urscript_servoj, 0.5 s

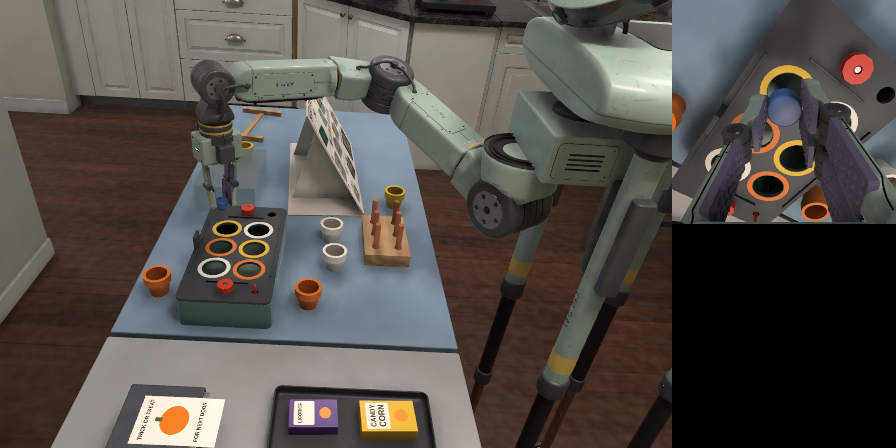R joints 57 108 -88 84 -73 93 81, 777 -131 140, 1 -1 -100, -80 -61 -1, 25. Torso joints 603. Base. Camera 547 804 710, -1 -83 -55, -100 -2 5
servoj([0.9964, 1.8858, -1.5421, 1.4705, -1.2695, 1.6220, 1.4070])
rq_move(201)
set_torso([0.603])
set_base([0.000, 0.000, 0.0000])

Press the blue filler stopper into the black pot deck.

servoj([1.3055, 1.9267, -1.4834, 1.7458, -1.2038, 1.5903, 1.8207])
rq_move(216)
set_base([0.000, 0.000, 0.0001])
